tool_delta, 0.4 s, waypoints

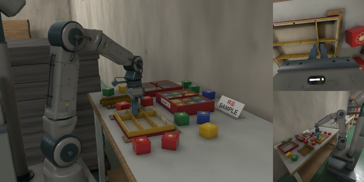R -20 411 1110, 1 100 1, -30 0 95, 13. Base. Camera 453, -1 27 96, 100 3 0

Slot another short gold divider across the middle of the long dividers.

R508548472500500498500 B500500500
